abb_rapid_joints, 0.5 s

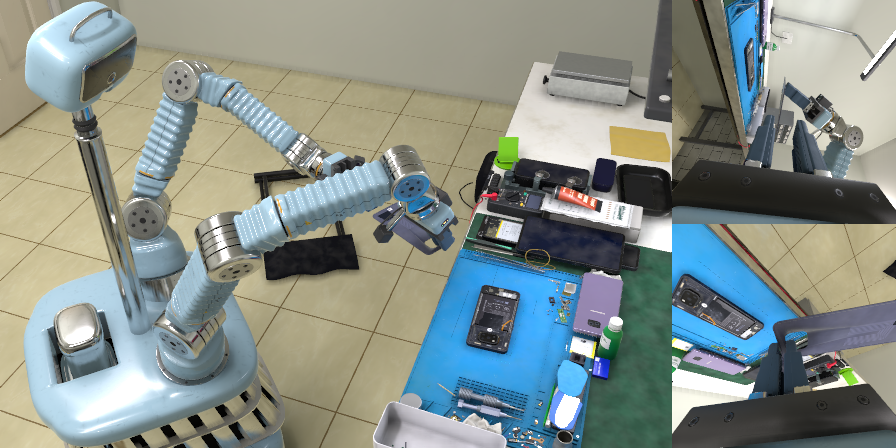R joints 53 9 50 68 -17 78 -25, 527 -406 135, 46 11 -88, -26 97 -2, 9. L joints -17 25 25 109 117 30 121, 466 -216 123, 28 -96 1, 0 1 100, 26. Torso joints 243. Camera -70 -1319 1040, 30 72 -63, 91 -40 -3
T_ROB_R: MoveAbsJ [52.6,9.2,50.4,67.7,-17.1,77.7,-25.0], vmax, fine, tool0;
T_ROB_R: g_MoveTo 8.7;
T_ROB_L: MoveAbsJ [-16.7,25.3,25.3,109.0,116.9,30.2,121.1], vmax, fine, tool0;
T_ROB_L: g_MoveTo 25.7;
Set_torso [243.3];

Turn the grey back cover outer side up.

T_ROB_R: MoveAbsJ [52.4,9.4,50.7,67.2,-16.3,78.6,-25.9], vmax, fine, tool0;
T_ROB_R: g_MoveTo 6.5;
T_ROB_L: MoveAbsJ [-17.3,25.9,25.3,108.3,117.8,29.5,120.4], vmax, fine, tool0;
